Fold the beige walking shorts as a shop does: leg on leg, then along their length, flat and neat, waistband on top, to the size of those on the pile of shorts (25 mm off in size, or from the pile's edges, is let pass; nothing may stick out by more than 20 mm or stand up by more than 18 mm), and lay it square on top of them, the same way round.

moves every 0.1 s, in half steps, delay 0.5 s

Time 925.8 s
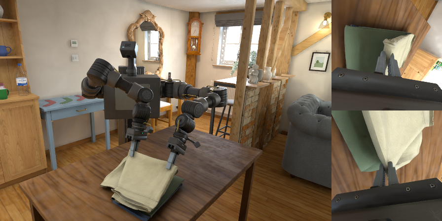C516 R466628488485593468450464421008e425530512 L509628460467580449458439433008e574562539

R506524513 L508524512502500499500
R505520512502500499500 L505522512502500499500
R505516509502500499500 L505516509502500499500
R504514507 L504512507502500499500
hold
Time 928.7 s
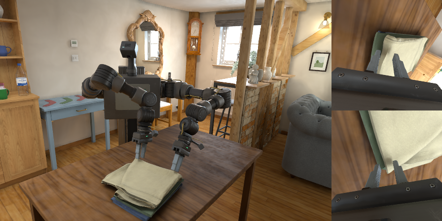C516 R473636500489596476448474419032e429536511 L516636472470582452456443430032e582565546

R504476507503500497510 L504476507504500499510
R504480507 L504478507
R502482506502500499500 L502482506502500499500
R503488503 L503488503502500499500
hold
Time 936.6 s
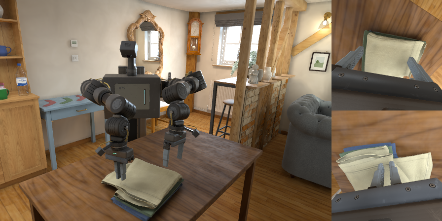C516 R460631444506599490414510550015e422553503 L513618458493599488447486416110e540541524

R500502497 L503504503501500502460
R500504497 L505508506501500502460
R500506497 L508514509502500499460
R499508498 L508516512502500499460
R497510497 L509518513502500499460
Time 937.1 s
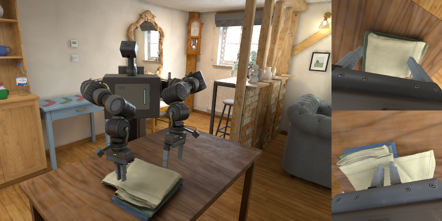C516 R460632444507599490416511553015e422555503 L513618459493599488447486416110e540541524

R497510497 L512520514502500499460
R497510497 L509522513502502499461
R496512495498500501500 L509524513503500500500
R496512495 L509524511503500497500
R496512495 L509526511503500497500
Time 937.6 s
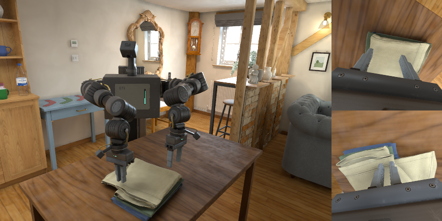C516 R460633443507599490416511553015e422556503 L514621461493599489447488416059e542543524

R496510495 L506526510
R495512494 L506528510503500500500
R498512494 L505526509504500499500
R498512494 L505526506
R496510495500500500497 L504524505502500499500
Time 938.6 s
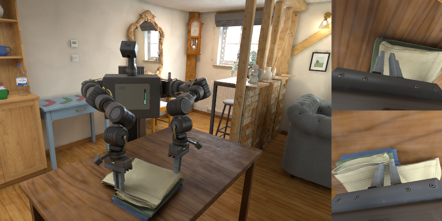C516 R459639441506599490416511553015e424561503 L518634466495600494447493416013e546550524

R497504500 L500506500
R499502498500500500503
hold
L500500500
hold
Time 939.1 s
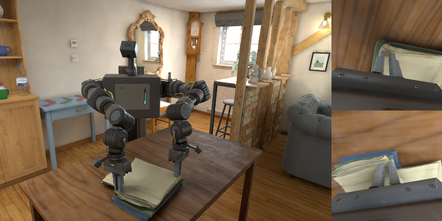C516 R458641440506599490416511553012e425563504 L519640467496600495447494416013e546553524

R500500500500500500497
hold
hold
R500502500 L500502500
hold
R500504500 L500504500
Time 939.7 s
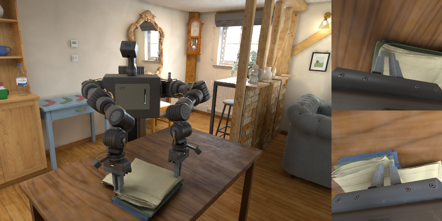C516 R458641440506599490416511553015e425564504 L519640467497600496447495416013e545553523

L500506500
R500504500500500500503 L500506500
L499504498
R500504500 L499504498
hold
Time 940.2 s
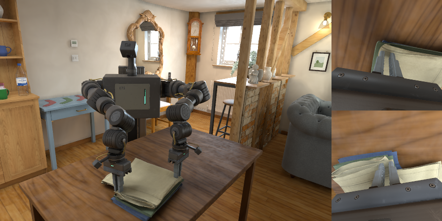C516 R458641440506599490416511553012e426564504 L519640467497600496447495416013e545554523

R500502500 L500502500
R500502500 L500504500
R500504500
hold
hold
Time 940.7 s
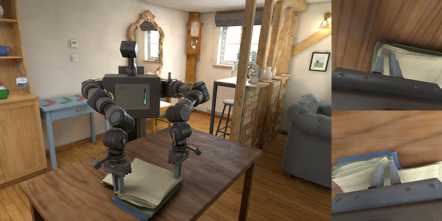C516 R458642440506599490416511553014e426564504 L519641466497600496447495416013e545554523

hold
L500502500
R500504500 L500504500
L500506500
R500504500
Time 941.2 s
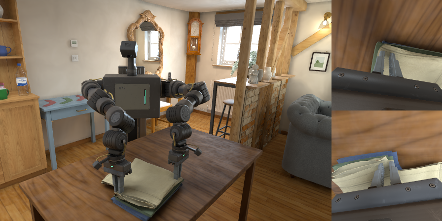C516 R458642440506599489416511553014e426565504 L519642467497600496447495416013e545555523

R499506498
L499504498
L499506498
hold
R502506499
L500506500
hold
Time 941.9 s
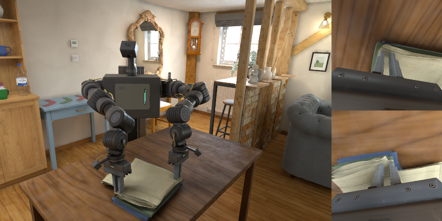C516 R458643440506599489416511553014e426565504 L519642467497600496447495416013e545555523

hold
hold
R500508500
L499508498
hold
hold
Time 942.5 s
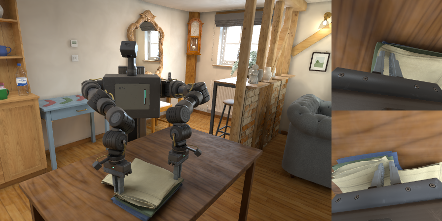C516 R458643440506599489416511553014e426565504 L519643467497600495447495416013e545555523

R500502497 L502498499
R500496500 L500488497498502501500
R500490500 L500480497
R500484500 L497472497498500501500
R500480503500500500497 L496464495497500503500
R501480504 L496462495497500503527
R501478504 L495464494
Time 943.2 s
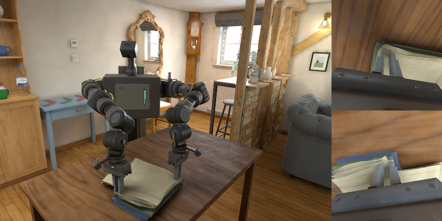C516 R458643440506599489416511553014e426565504 L519642467497600496447495416013e545555523

R502478506501500502517 L492464491498500501540
R502478506 L491462489496500501539
R504478507500500500539 L490464488496500501540
R504478507 L490466485497500503540e486474502
R504480507502500499540 L488468484497500503536e480468501
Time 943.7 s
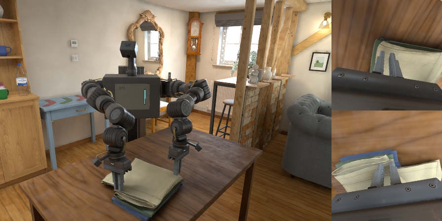C516 R458640440506599490416511553015e425562503 L518636466495600493446492416013e547551524

R505484509502500499529 L488472484
R505486509500500500525 L488476486498500501500
R505486506 L490480488498500501500
R504488505 L491482489
L493490492498500501500
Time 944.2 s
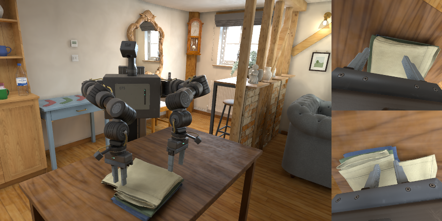C516 R459633442506599490416510553041e424557503 L516626463494599491446489416088e544545524

R500498503 L497496497
hold
hold
hold
R498488504500498500530 L501492502
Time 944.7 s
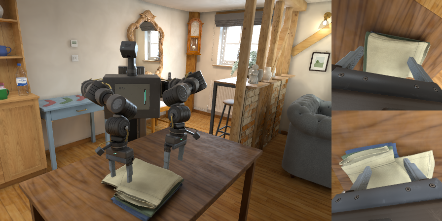C516 R461630443506599490416510553080e424554504 L513620459493599489447487417110e539541524

R497472505500496500500 L501486504497500500500
R497458508498494501500 L502478506496500501500
R496452514498492501500e480452501 L505472509
R496448520500492503500e471442503 L509468511497500503500
R493444522500492503500e470444505 L510468515497500503500
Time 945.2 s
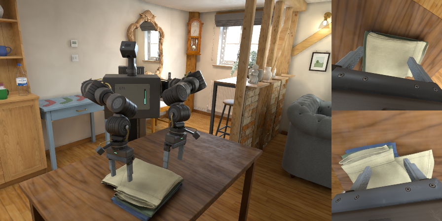C516 R461629444506599490416510553080e423554504 L513619459492599489447486417110e539541524

R492440528497492503500e467444505 L513466518495500504500
R495440534497490503500e465440509 L518464521494500502500
R494442539498490501500e465438512 L521466527494500502500
R494444545498490501500e465438514 L525466532495500504500
R496448551498490501500e467440517 L529468533495500504500
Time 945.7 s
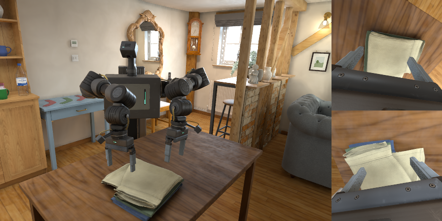C516 R459618447505599490413510548110e419544504 L514613460491599486447483417110e543537527

R496454554500490503500e472446519 L530470535497500503500e548476541
R497460555500490503500 L530474538497500503500e542470543
R497464555498490501500e476456521 L530476538497500503500e545476543
R497470552498492501500e480456523 L528480536496500501500e544488539
R499474548498492501500e483462520 L527482532496500501500e541494536
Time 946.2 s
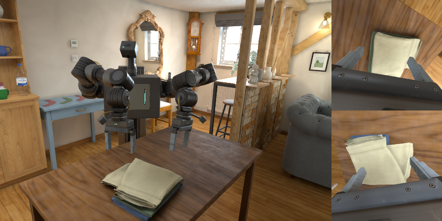C516 R458603456504599487409509540110e409529506 L520604467488598481447478418110e554532534

R500482543500494503500 L525488529e535496531
R499486533 L521492521498500501500e526498525
R499492517500498500500 L510496512
R500498506 L504498505
hold
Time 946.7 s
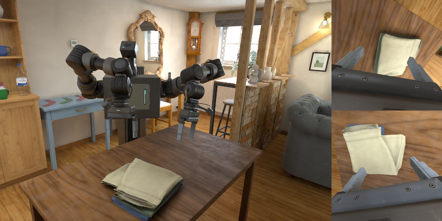C516 R457593470504599486406508532110e402516511 L527598476487596477448474419110e566527544

hold
hold
hold
hold
hold
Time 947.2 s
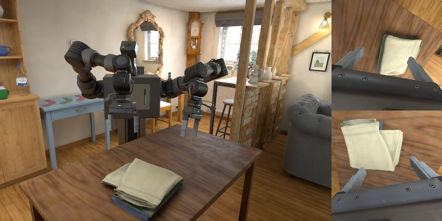C516 R457591476503599486405508530110e400512514 L531596480486596476448472419110e572526549

hold
hold
hold
hold
hold
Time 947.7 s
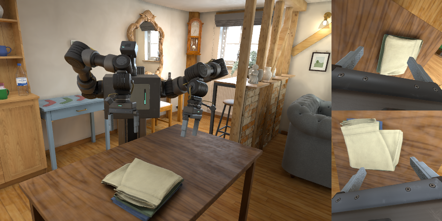C516 R458591476503599486405507530110e400512514 L531596480486596476448472419110e572526549

hold
hold
hold
hold
hold
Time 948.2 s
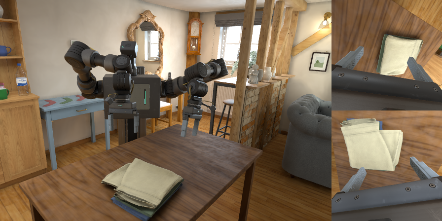C516 R458591476503599486405507530110e400512514 L531596480486596476448472419110e572526549

done
